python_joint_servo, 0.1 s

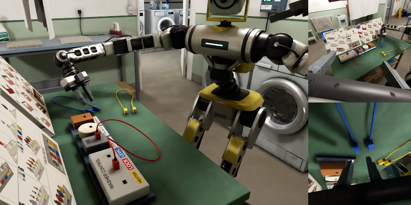R joints 72 56 -70 55 -66 98 75, 480 -374 64, -15 57 -81, -97 -24 1, 32. L joints 25 70 65 136 -49 92 4, 210 257 425, 68 -67 -31, -74 -61 -30, 110. Torso joints 326. Base. Camera 918 472 461, -64 -64 -41, -70 71 -1
right.servo_j([1.249, 0.982, -1.230, 0.956, -1.147, 1.711, 1.312])
right.gripper.move(0.032)
left.servo_j([0.438, 1.217, 1.140, 2.365, -0.858, 1.609, 0.077])
left.gripper.move(0.110)
torso.move(0.326)
base.move(0.000, 0.000, 0.000)

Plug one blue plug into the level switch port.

right.servo_j([1.224, 0.975, -1.235, 0.954, -1.160, 1.678, 1.286])
left.servo_j([0.437, 1.219, 1.138, 2.365, -0.859, 1.608, 0.077])
